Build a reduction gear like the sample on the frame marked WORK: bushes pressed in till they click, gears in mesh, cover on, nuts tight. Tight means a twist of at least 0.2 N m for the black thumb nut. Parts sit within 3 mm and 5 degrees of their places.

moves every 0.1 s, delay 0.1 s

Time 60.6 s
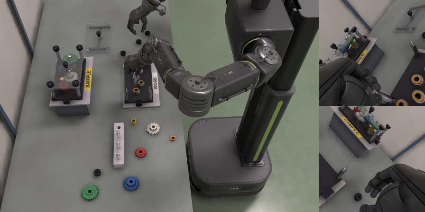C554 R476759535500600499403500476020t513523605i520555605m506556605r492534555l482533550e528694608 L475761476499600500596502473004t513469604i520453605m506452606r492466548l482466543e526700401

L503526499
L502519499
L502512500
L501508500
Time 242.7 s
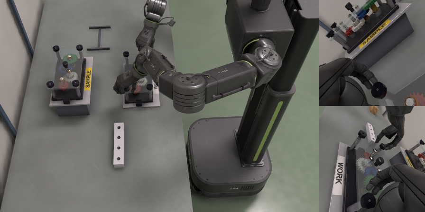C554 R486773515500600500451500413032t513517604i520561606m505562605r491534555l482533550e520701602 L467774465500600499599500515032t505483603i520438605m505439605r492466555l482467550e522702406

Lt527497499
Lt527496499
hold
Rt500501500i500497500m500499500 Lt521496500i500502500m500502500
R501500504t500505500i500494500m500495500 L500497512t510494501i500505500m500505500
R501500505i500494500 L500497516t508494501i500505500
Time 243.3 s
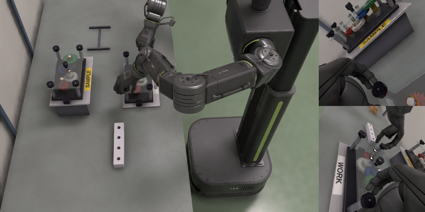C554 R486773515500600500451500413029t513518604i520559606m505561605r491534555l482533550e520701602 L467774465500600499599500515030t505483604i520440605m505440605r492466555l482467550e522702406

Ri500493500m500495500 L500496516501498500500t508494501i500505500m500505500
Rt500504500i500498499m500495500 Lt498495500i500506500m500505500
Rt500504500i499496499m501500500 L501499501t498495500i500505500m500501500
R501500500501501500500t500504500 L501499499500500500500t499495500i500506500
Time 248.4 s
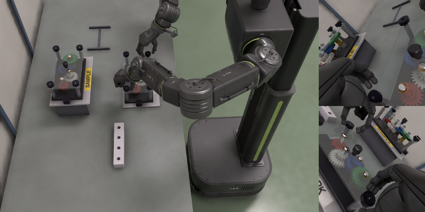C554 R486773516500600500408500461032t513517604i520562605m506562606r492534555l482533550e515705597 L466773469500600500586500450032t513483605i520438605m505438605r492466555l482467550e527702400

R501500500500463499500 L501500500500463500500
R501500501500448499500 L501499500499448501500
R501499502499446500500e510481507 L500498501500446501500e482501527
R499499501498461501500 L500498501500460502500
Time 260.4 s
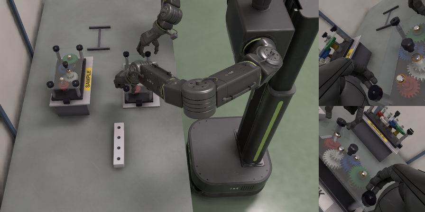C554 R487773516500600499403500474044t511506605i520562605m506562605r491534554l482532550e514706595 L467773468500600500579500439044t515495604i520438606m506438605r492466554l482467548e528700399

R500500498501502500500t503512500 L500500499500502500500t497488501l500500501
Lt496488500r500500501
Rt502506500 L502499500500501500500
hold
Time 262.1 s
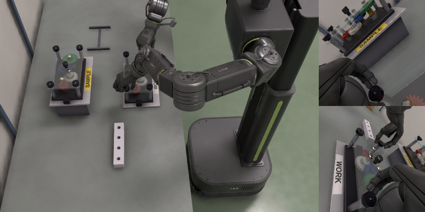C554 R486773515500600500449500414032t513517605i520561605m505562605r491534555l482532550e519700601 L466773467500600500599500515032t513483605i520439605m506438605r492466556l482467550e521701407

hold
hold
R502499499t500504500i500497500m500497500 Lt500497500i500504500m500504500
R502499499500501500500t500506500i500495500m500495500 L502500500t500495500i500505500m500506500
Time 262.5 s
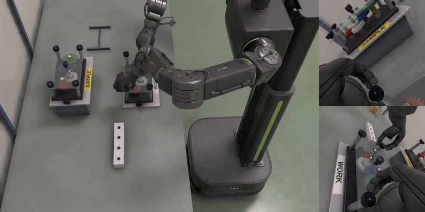C554 R486773515500600500450500413032t513517605i520561605m505562605r491534555l482532550e519700601 L466773467500600500599500517032t513483605i520439605m506438605r492466556l482467550e521701407

Lt500495500i500505500
Rt500505500i500495500m500495500 Lt500495500i500505500m500506500
R501499500t500500499i500495500m500495500 Lt500495500i500505500m500506500
Ri500495500m500498500 Lt499500500i500501500m500501500
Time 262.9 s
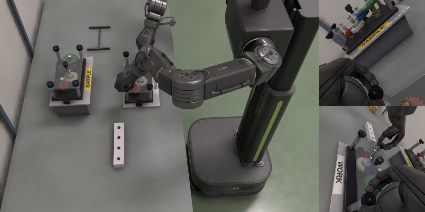C554 R486773515500600500449500414022t512522605i520556605m505557605r491534555l482532550e519700601 L467773467500600500599500517021t513478605i520444606m506444606r492466556l482467550e521701407

Rt500503500i500499500 Lt501487496i499507498m499507497r500500499
R502500500500501500500t501517496i499495498m500494497r500500499l500501499 L502499500500501500500t503473489i498513495m499512493r500500497l500500498
R502500500500506500500t503529490i498489496m499488495r500500498l501500498 L501499500500506500500t504464483i497518493m499517491l501500498
R502500500500512500500t503528489i498488496m499488495 L501499500500512500500t504466484
R501499499500519500500i498488496m500487495r500500498l501500498 L501499499500520500500i497519493m499517492r500500498l501499498
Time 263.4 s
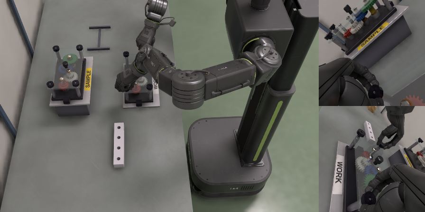C554 R487773515500600500447500416018t512524604i520554605m505555605r491534554l482533549e519700601 L467773467500600500599500513017t513476604i520446605m505446605r492466553l482467548e522701407

R501499499500523500500t504527489i498487495m500486494r500500498l501500498 L501499499500525500500t504466483r500500498l500500498
R501499498500524500500r500500498 L501499499500527500500r500500498
R501499499500522501500t507529487i498487495m499485493r500500498l500500498 L500499500500526500500t501467483r500500498l500500498
R500499499500518501500t509531486i498487495m499484493r500500498l500500498 L500499500501521500500e507498492
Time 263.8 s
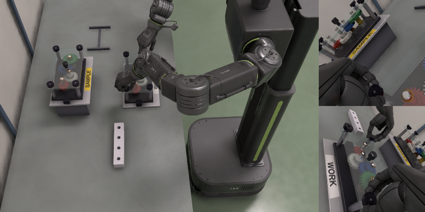C554 R487773515501600500426501433017t507524604i519552605m505556605r491534551l483533547e518703600 L467773467500600499598500483016t518475604i520445606m503449604r492466551l482467546e525702402

R500499500499515501500t512534484i498485495m499482492r500500498e495502493 L500499500501517500500t497467484i497520492m501514493r500500498l500499498
R500499500499512500500t513535482i498485494m499481491r500501498l500500498 L501499501501513500500
R500499500500510500500t515536482r500501498 L501499501500511500500t494468484i498521491r499499498
R500499500500509500500l500501499 L501499501500509500500
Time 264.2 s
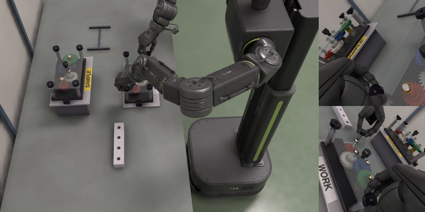C554 R487773515500600499417500444016t505525604i520551605m502555605r492534549l482533545e517704599 L467773467500600500595500468015t520475604i519445606m503450604r492466549l482466544e527701400

R500499500500508500500t516535482m503484492r500501498l500501499 L501499501500508500500t492467484m502512494l500499499
R500499500500507500500 L501499500500507500500i495518493r500499499
R500499499500506500500i496485493m504484492l500501499 L501499500500506500500t491467483i495518493m502513493
R500499499500506500500 L501499501500505500500
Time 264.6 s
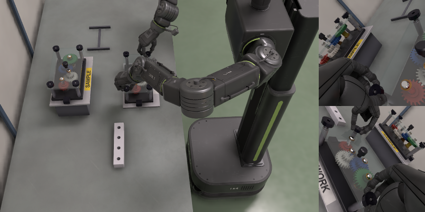C554 R487773515500600499412500452015t505526604i521552605m502554605r492536547l482534543e516704598 L467773467500600500591500459015t519475604i520446605m505447605r491465548l482465543e527701400

R500499499501506500500t517535482i496484493 L501499499t490468483r500499499
hold
Li496515494
R502499498500501500500t517535481i496481492r500501500l500501500
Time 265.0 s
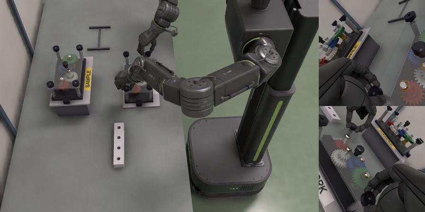C554 R486773516500600500410500457016t507525604i521553605m505554605r492536547l482534543e515705597 L467773468500600500590500457015t518475604i521448605m505447605r492464547l482465543e527701399

hold
Rt518535481 Lt490467483
hold
Rt511520494i499490497m500492497 Lt495483494i499508497m500509496
R502499498500502500500t499500500i501500500m500499500 L501499497500501500500t501500500i500501500m500501500
Rt500499500i500501500m500501500 L501499497500502500500t500501500i500499500m500499500
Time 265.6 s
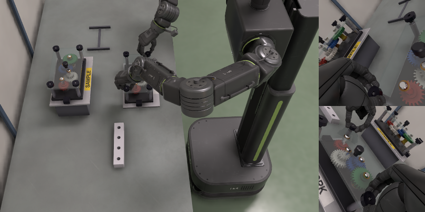C554 R486773515500600499410500457017t507524604i518555605m505554605r492536547l481535543e515705597 L467773468500600500590500457016t518476604i520447605m506446605r492464547l482465543e527701399

R502499498501503500500t500499500i500502500m500502500 L501500498500503500500t499501500i500499500m500498500
Rt502499500i500502500m500502500 Lt498502500i499498500m500498500
Rt502498500i500503500m500502500 Lt498502500i499498500m500498500
Rt504492500i500507500m500507500r500498502l500500501 Lt497507500i499493500m500493500r500501503l500501502
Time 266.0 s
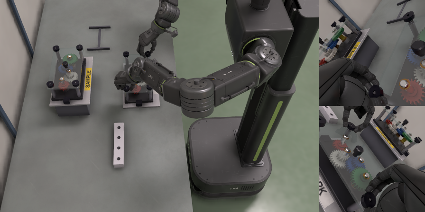C554 R486773515500600500409500459022t505522604i519556605m505557605r492536547l481535543e515705597 L467773467500600500589500455021t519478604i521445605m505444606r492464547l482465543e528700399

Rt505493500i501505500m500508499r500499503l501498503 L501499499t496505500i499493500l501502503
Rt505496500i501503500m500505500r500499504l501498505 Lt496504500i500494500m500496500r500502506l500502505
Rt503500500m501500500r500499503l500499503 L501499500t497501500i500498500r500500503l500501502
Rm500498500r500498503l500500501 Lt498500500i500501500r500500503l500500501
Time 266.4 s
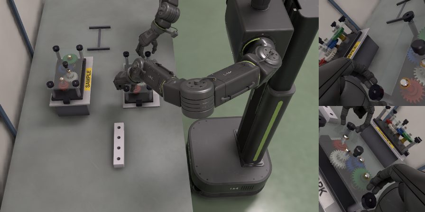C554 R486773515500600500408500460035t511515604i520562605m505564605r492535551l482533546e515705596 L467773467500600500589500454033t514483604i520437605m505437606r492466551l482467547e528700399

Rt501501500m500498500r500498503l500500501 Lr500500502l500500501
R501494500t501497500i500504500m500503500 L501494500t499503500i500497500m500497500l501501502
R501484500500499500500r500500502 L501483500r500500502
R499472500500498500500l500500501 L504471500500498500500l500500501
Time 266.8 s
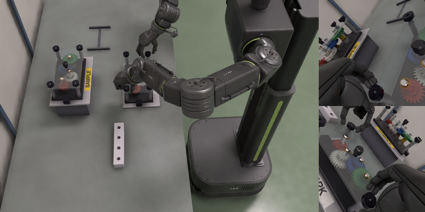C554 R486773515500600500408500460034t512516604i520562605m505562605r492533554l482533548e515704596 L466773467500600500589500454034t513484604i520438605m505437606r492466554l482467548e528700399

R495461500500496500500l500500501e510477505 L508461501500495500500r500500501l500500501e509479498
R485463500500495500500r500501501l500500501e508479503 L518463501500494500500t500501500r500501501e512479496
R472472500500494500500l500500501e504486499 L531473502500493500500l500500501e513483493
R461488499499493500500e497496495 L541489503499493500500e512491491
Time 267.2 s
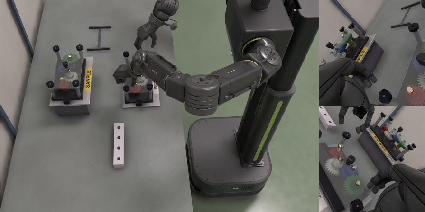C554 R484762515500600500410500456040t512513604i520566605m505566605r492533555l482533549e517698598 L468762467500600501591500458039t513486604i520434605m506435606r492466555l482468549e531695398

R455503499499493500500l501499501 L546503504500493500500e509499492
R456516500500493500500 L544516504500493500500
R462528500500494501500 L539527503500493500500
R472532500500494501500 L530532502500494499500
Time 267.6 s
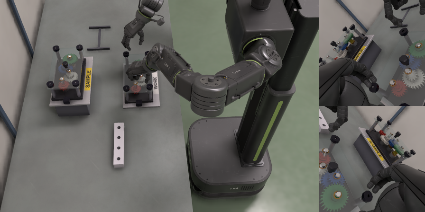C554 R471761514501600500414501449040t512513604i520566605m505566605r492534555l482533550e516698596 L482761469499600500594501465040t513487604i520434605m506435606r492466556l482468550e534693395

R484531500500495501500 L518531502500495499500
R493523501 L509523501500496499500
R499514501
R501506501500499501500 L503505500
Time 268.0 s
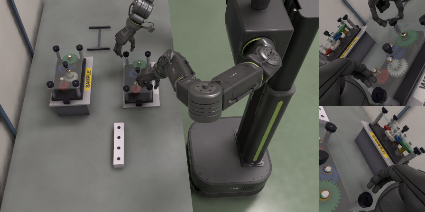C554 R463771514501600500417501444040t512513604i520566605m505566605r492534555l482532550e513705593 L489772469500600500596500472040t513487604i520434605m506435606r492466556l482468550e532700395

hold
hold
hold
R508499488t500503500i500497500m500497500 L496499487t500497500i500503500m500504500
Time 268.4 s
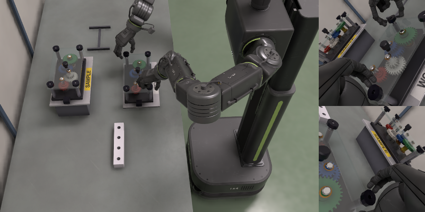C554 R463772514500600500417500444040t512513604i520566605m505566605r492534555l482533550e513705593 L490773469500600500596500472040t513487604i520434605m506435606r492466556l482468550e532700395

R515499479t500505500e493497487 L495499477t500494500m500504499e516499485
R519499488t502521496i499490499m500490498r500500498l500501499 L505499480t502478495i499511498m499511497r500500498l501499499e516499485
R517499507t500501500i500499500m500499500r500499500l500501500 L518499494t500497500i500502500m500502500r500500499l501500500
R505499526t501516496i499490498m500491498r500500499l500500499 L524499514t500503500m500499500r500500501
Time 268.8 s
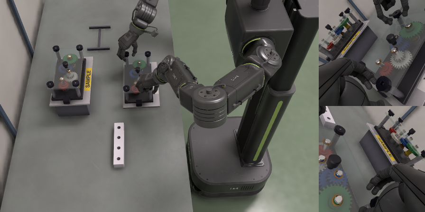C554 R467772510500600500417500444023t513524603i519560605m505560604r492534555l482533549e511704591 L489773463500600500596500472021t513475603i519441605m505442604r492466555l482467549e536700391

R492500534t499491502i501503500m500503501r500500501l500500501 L519499530t499510502r500500501l500500501
R478500529 L506500538
R471501520m497492499l500500501 L494499538i502512499
R474500502i498496500m498493499 L483499526i501512499m501505500e482497521
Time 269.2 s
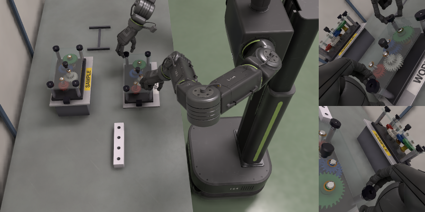C554 R462772518500600500418500443033t513518605i521564605m506563606r492534555l482533550e515705597 L492773472500600500596500473034t513483604i520437606m505435605r492466556l482467550e529700397

R481499482i499497500m500498500 L474499506i501503500m501505500e493497509
R495499467 L474500482i500499500m500501500e506499494
R509499464m501501500e487497477 L481500468e515501484
R523499474m500501500e494497489 L497499465e523503475
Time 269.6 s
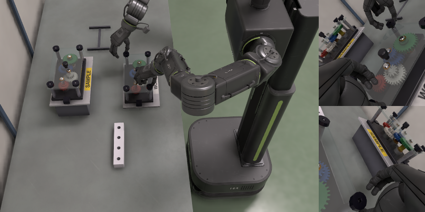C554 R458772514501600500417501444035t509514605i520562605m505561605r492534555l482533550e511705591 L486773473501600500596499472033t518485605i520439605m505439605r492466556l482467550e528699399

R532499486t508506500e500497500 L510500467t492496500e526504473
R529499501t510510500 L521500477t488491500e521504478
R521500518t503504500 L529501494t493493499e510503490
R507500531t500501500 L528500516t497498499e493500507
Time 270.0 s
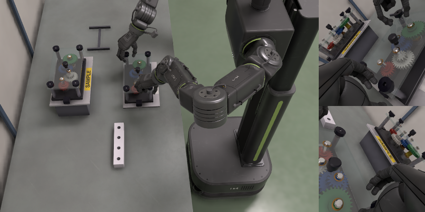C554 R467772509500600500417500444032t513517604i520561605m505561605r492534555l482533550e511704589 L489773463500600501596500473032t514484605i520438605m505439605r492466556l482467550e536700391

R493500535t499499500 L521499531t499500500
R478500528 L507499537
R471500518m498490498 L494499536i502512499
R474500500m499494499 L483499524500501500500i501511499
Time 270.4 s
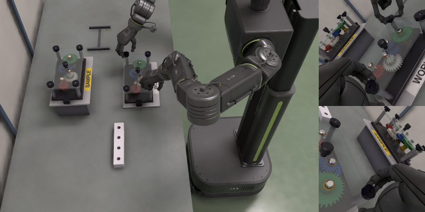C554 R463773518500600500418500443035t513517605i521566606m505564606r492534555l482533550e515704596 L493773470500600500596500473037t512483604i520435605m504432606r492466556l482467550e532700395

R481499482i499497500m500499500 L474499506i500503500m501505499
R495500468 L474500484i500499501m500501500e505499495
R509500465 L481501469
R524499474e494497488 L497500465
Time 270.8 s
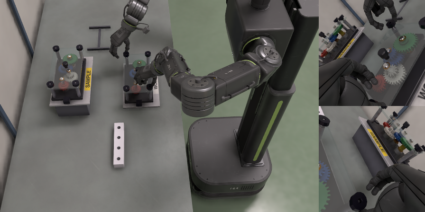C554 R458773514501600500417501444034t508514604i520561605m505561605r492534555l482533550e511704591 L486773473501600500596499472033t518485605i520439605m505439605r492466556l482467550e528700399

R532498485t509505501 L510500466t492496500
R530499500t511509500 L521500476t486491499
R521500517t504504500 L528500493t493493499
R506500531t500501500 L528500516t498498500
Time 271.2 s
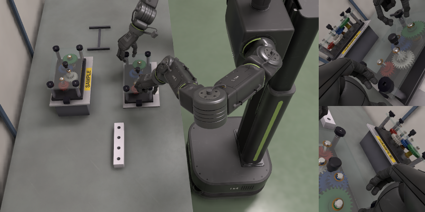C554 R468773510500600500417500444031t514518604i520561605m505561605r492534555l482533550e512704591 L490773463500600501596500473031t512483604i520438606m505439605r492466556l482467550e537701390

R492499536 L521499531
R478500529 L507499538t501501500e472495529
R472500518i500499500m498490498 L494499536i501512499
R475500500e489498483 L483499524i500510498
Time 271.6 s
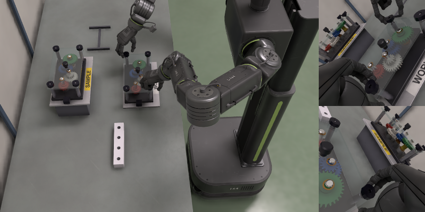C554 R463773518500600500418500443035t513517605i521566606m506563606r492534555l482533550e515704596 L493773470500600500596500473036t512483604i520435606m504432606r492466556l482467550e532701394

R482499481m500499500e484498474 L474499505i500503499m501505499
R495500468m500501500e484498473 L474500483i500499500m501501500
R509499464 L481500469
R523499474 L497499465m500499500
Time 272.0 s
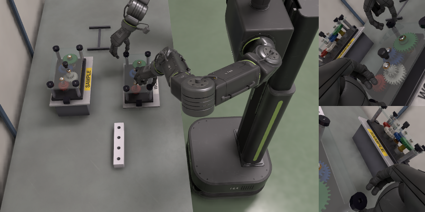C554 R459773512500600500417501444036t504513604i520562606m505561605r492534555l482533550e511703589 L485773472501600500596499472035t522487604i520439605m506439605r492466556l482467550e529700398

R532499485t509505500 L510500466t492496500
R529499501t511509500 L521500476t487490500
R521500517t504504499 L528501494t493493499e510501490
R507500531t500501500 L528500516t498498500e493498508
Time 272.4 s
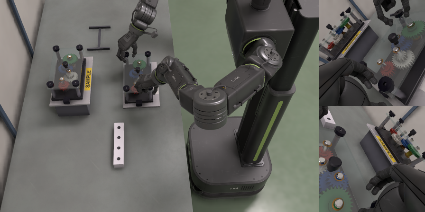C554 R467773509500600500417500444032t514517604i520561606m505562605r492534555l482533550e511704589 L489773463500600501596500473032t513483605i520439605m505438605r492466556l482467550e536701391

R493500536t499499500 L521499531
R478500529e506498508 L507499537t501501500
R472500518t499499500m498490498e497499495 L494500536i502512500
R474499500m499494499e489498483 L483500524i501511499m501507499
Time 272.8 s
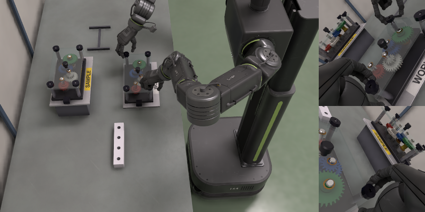C554 R463773518500600500418500443036t513517604i522567606m505564605r492534555l482533550e515704596 L493773470500600500596500473036t512483604i519435605m504432606r492466556l482467550e532700394

R481499481i499496499m500499500e484500475 L474499506i501503500m501505499
R495500468i500499499e484501474 L474500484i500499500m500501500
R509500464e487500477 L481500469
R523499474i500501500e494499489 L497499465
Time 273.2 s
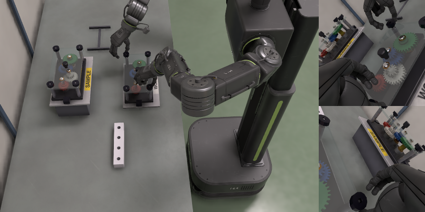C554 R458773514501600500417501444034t508514604i520561605m505561605r492534555l482533550e511703590 L486773473501600500596499472033t518485604i520440605m505439605r492466556l482467550e528700399

R532499485t509505500e500499500 L510500466t492497500
R529499501t511509500e508499514 L521500476t486491500
R521500518t504504500e514500524 L528501494t493493499
R507500531t500501500e516500526 L528500516t498498500
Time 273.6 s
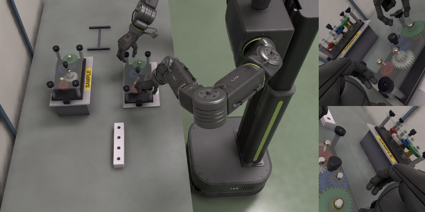C554 R468773510500600500417500444031t514518604i520562605m505561605r492534555l482533550e512703591 L490773463500600501596500473032t512483604i520439605m505438605r492466556l482467550e536701390

R493499535e513500520 L521499531
R479500528e506500509 L507499537
R472500517m498490498e497499495 L494499536i501512499
R474500500i498493500m499494499 L483499523i501510499m501507499
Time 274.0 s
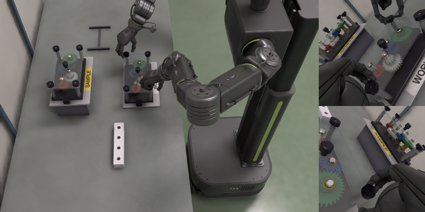C554 R462773519500600500418500443033t513518604i521564605m505562605r492534555l482533550e515703596 L492773472500600500596500473034t512483605i520437605m505435606r492466556l482467550e529700397

R481499481i499496500m500499500 L474499505i500502500m501505499
R495499468i500499500 L474500484m500501500
R509500465 L481501470i500498500
R523499474i500501500 L497500465i500499500
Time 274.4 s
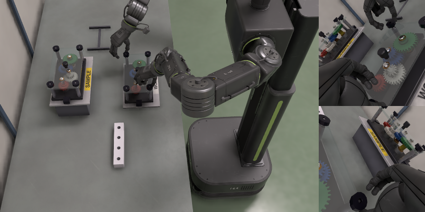C554 R459773513501600500417501444036t505513604i520561605m505561605r492534555l482533550e510703588 L485773472501600500596499472035t522487605i520439605m505439605r492466556l482467550e529700398

R532499485 L510500466t492496500e525502475
R529499500t510509501 L521500476t486491499
R521500517t503504500 L528501493t493493499
R507500531t500501500e515499524 L528499516t498498500
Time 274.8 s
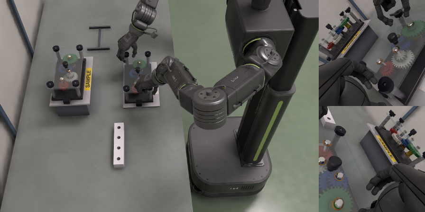C554 R467773509500600500417500444032t513517604i520562605m505561605r492534555l482533550e511703589 L489773463500600501596500473032t513483604i520439605m505439605r492466556l482467550e536701391

R493499536t499499500e513498519 L521499531
R479500529e506498508 L507499538t501501500
R474501518m498490498e498500497 L496500535t501501500i502512500
R486500499i498493499m499494499e492500488 L491500514i500510499
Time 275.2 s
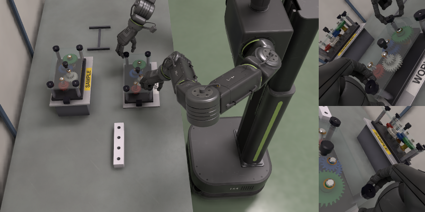C554 R462773519500600500418500443034t513517604i520565606m505562605r492534555l482533550e515703595 L493773472500600500596500473034t512483604i520437605m504435606r492466556l482467550e529701397

R501499483m500499500e490499485 L489500490i500502500m501505499
R508499479i500499500 L491500480i500499500m501501500
R507499485
Rm500501500
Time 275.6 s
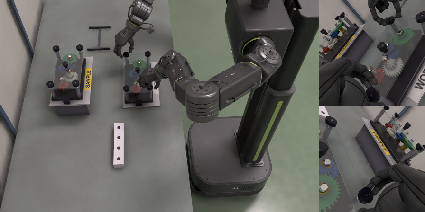C554 R463773515500600500417500444032t513517605i520561605m505561605r492534555l482533550e513702592 L490773470500600500596500472031t513483605i520439605m505439605r492466556l482467550e531701396

hold
L501499501m499500500
hold
R506499493 L499499492
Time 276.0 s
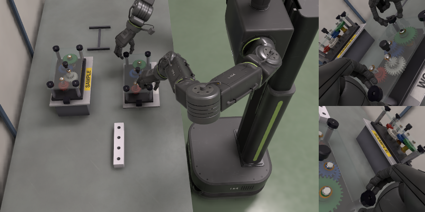C554 R463773514500600500417500444032t513517605i520561605m505562605r492534555l482533550e512702591 L489773469500600500596500473032t513483605i520439605m505438605r492466556l482467550e532701395

R513498482 L496498480
R518498485 L501498478
R519499500 L514498487
R511499519 L522499505e500499501
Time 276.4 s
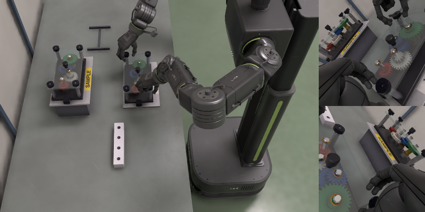C554 R467773510500600500417500444032t513517605i520561605m505562605r492534555l482533550e511702590 L489773464500600500596500473032t513483605i520439605m505438605r492466556l482467550e535701391

R499499531 L522499523
R484500531 L512500534
R473501525m498491499e502498502 L501500538i501510499
R472500510m498489498 L489500531i501514499
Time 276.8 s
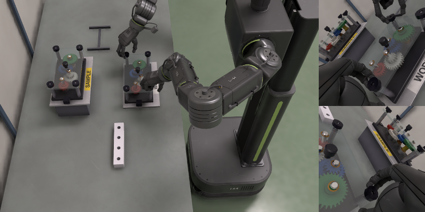C554 R464773518500600500418500443036t513517605i521567606m505564606r492534555l482533550e515703596 L493773470500600500596500473037t513483605i520435606m504432607r492466556l482467550e531701396

R477499491i498493499m500497499 L478499516i500506499m501508498
R488498474i499498500 L473499494i501500500m501503499
R502500465m501502500 L476500475i500498500m501500500e510498490
R517500468i500501500m500501501 L489500466
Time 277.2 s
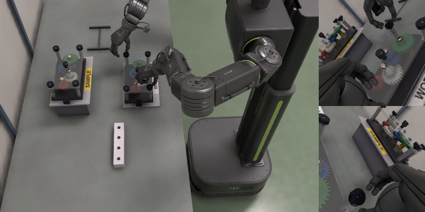C554 R458773515501600500417500444032t512516605i519561605m505561605r492534555l482533550e512702591 L487773474500600500596499472031t514484605i520440605m505439605r492466556l482467550e528701399

R529499479 L504500465m500499500
R532499493t510508500 L516500471t489493500
R526500510t505506500e511497518 L526501485t489489499
R514500526t501502500 L529500506t497497499
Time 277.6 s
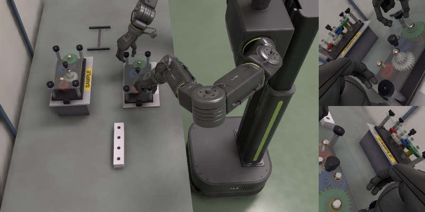C554 R466773509500600500417500444033t513516604i520562605m505561606r492534555l482533550e510702588 L488773463500600501596500473033t514484605i520439605m505438605r492466556l482467550e535701392

R500499535t499500500 L525499525t499500499
R485500532 L513499534t502501500
R473500524m498491498 L501499539e471496531
R472500510i499495500m499489497 L489499531i501513500e477496526
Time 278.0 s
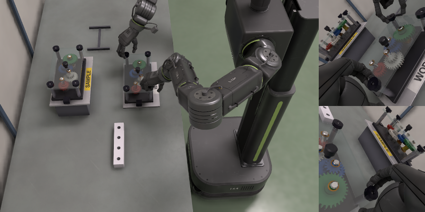C554 R464773518500600500418500443036t513517604i521567606m505563606r492534555l482533550e515702595 L493773470500600500596500473037t512483604i520435605m504432606r492466556l482467550e531701395

R477499491i499493500m500497499 L478499516m501508499e486497517
R488499474i500498500m500501500 L473500494i500501500m500503500
R502500464 L476500475i500499500m500501500
R517500468 L489500466i500498500
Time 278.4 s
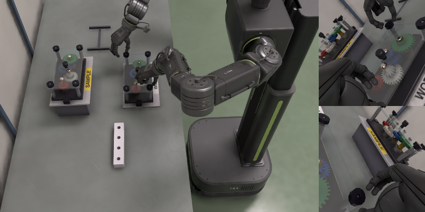C554 R458773515501600500417500444032t512517604i520561605m505561605r492534555l482533550e512702591 L487773474500600500596500472031t514483604i520440605m505439605r492466556l482467550e527700399

R529499479i500501500 L504499464t494498500m500499500
R532499493t511507501e504498506 L516500470
R526500509t507507500e511498518 L525500484t487490499e516501485
R514500525t502502500e515498524 L529500506t497497499
